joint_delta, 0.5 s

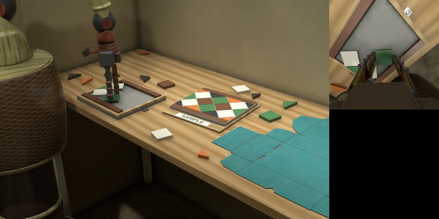R joints 9 8 50 113 0 9 23, 376 -56 41, 0 0 -100, -54 -84 0, 54. Torso joints 287. Base. Camera -207 -1513 709, 44 79 -43, 86 -50 -5

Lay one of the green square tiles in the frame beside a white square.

R499502500498497501504515 B500500500
